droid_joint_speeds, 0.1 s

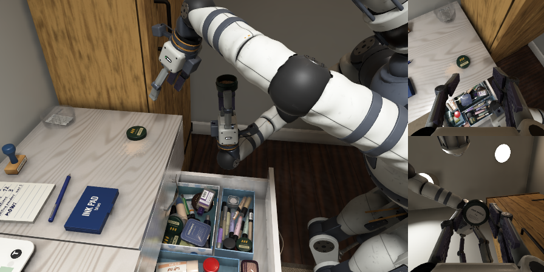R joints 66 17 112 73 46 -96 -45, 436 -79 428, 7 3 100, 12 -99 2, 54. L joints 140 0 81 54 103 72 26, 590 -58 436, 41 -24 -88, -48 -88 2, 68. Torso joints 357. Camera 409 630 812, 9 -80 -60, -99 -12 1

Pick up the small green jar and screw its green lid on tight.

[-0.20, -0.06, 0.34, 0.04, -0.26, 0.17, -1.64, 0.65, -0.38, -0.13, -0.25, -0.31, -0.36, -0.55, 0.17, 0.43, 0.000]
